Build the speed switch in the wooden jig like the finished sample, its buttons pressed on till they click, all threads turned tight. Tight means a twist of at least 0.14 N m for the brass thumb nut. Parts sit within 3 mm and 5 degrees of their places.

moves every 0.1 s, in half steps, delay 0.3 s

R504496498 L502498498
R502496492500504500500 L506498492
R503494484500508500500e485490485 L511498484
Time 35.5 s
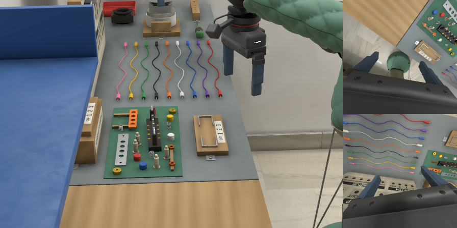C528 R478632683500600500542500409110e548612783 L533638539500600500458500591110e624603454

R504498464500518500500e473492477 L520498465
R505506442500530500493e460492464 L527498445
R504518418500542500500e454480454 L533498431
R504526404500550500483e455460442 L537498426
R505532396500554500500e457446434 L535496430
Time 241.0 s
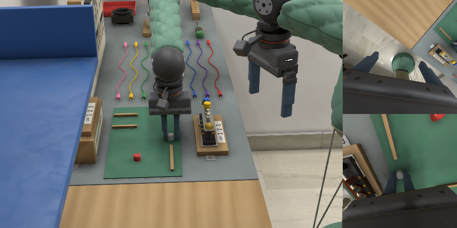C528 R492700588500600500400500497018e496619712 L544637514500600500458500591110e645611444

R534420502e510466498
R552416502e512460497
R566426503e510466496
R570448503e506476494
R566466503e504482490
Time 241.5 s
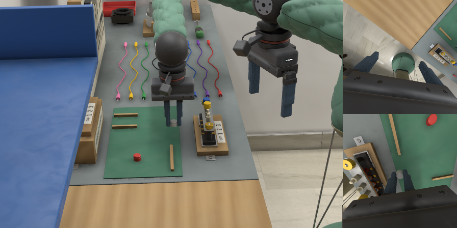C528 R496685588500600500400500497018e499611713 L544637514500600500458500591110e645611444

R560480503e502488490
R548492502e498496490
R536498502e496500490
R522504503
R510508502
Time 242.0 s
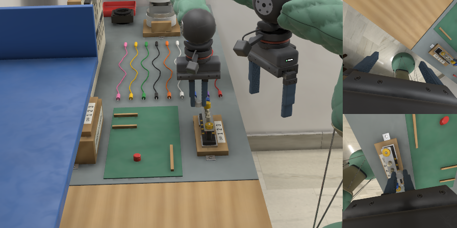C528 R513675588500600500400500497018e502605713 L545637514500600500458500591110e645611444

R502508502
R500508502
R502508502
R502508502
R502508502
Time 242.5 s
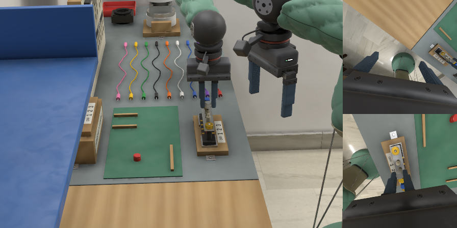C528 R517677588500600501400500497018e501606712 L544637514500600500458500591110e645611444

R500506502
R500504502
hold
hold
hold
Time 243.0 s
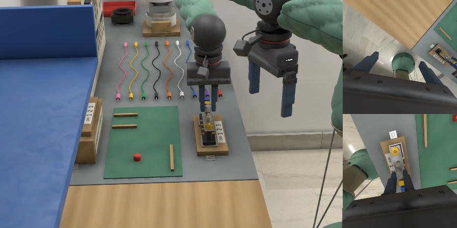C528 R517680588500600500400500497018e501607712 L545637514500600500458500591110e645611444

R502496502500500500510
R502496502500500500506
hold
hold
R502494502
R502484502
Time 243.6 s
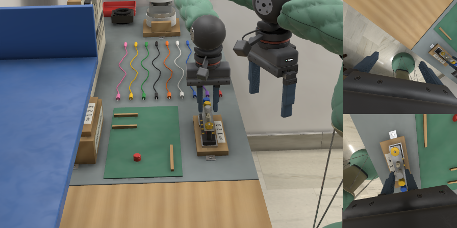C528 R517680588500600501400500497024e501607712 L545637514500600500458500591110e645611444

R498470502
R490456498
R471462485e499490484
R441482467e491500468
R420506456500500500503e482516453
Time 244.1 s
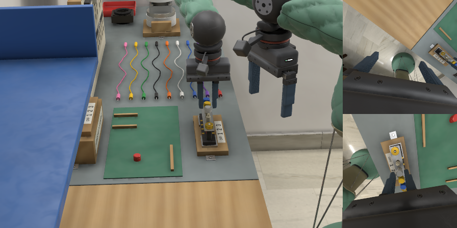C528 R516674588500600500400500497024e501605712 L545637514500600500458500591110e645611444

R412518452e478524447
R410522450498500502505e478526445
R414526452e481526443
R416532454
R420538456
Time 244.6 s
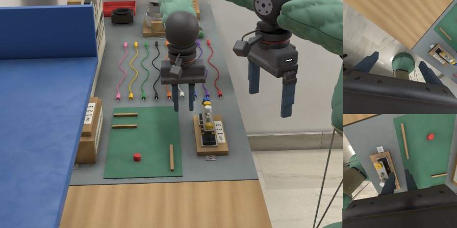C528 R496676576501600500400501497029e498607702 L544638514500600500458500591110e645611444

R424542459
R436544465
R451544474
R469542485
R482534491e491524470
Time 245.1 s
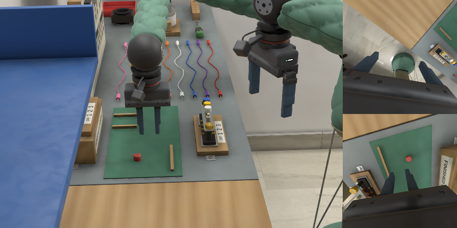C528 R475686565501600500400501497029e494615689 L544637514500600500458500591110e645611444

R492522498
R498510500
hold
hold
hold
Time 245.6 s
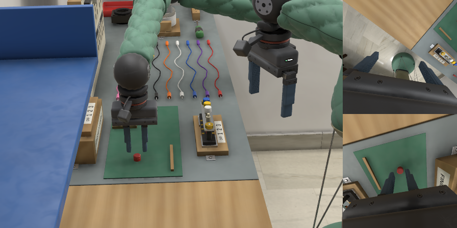C528 R470694562500600500400500497029e493619686 L545637514500600500458500591110e645611444

R502504502
R502512502
R500518504
R500520504
R502518502
R502512502
